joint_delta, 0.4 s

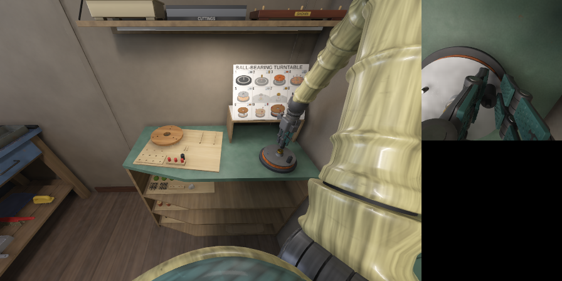R joints 154 29 -40 107 -5 -35 -26, 510 -705 85, 0 1 -100, -31 -95 -1, 20. Torso joints 634. Camera 127 -41 614, 69 -36 -63, -46 -89 0

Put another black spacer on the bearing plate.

R496504501500500506500480
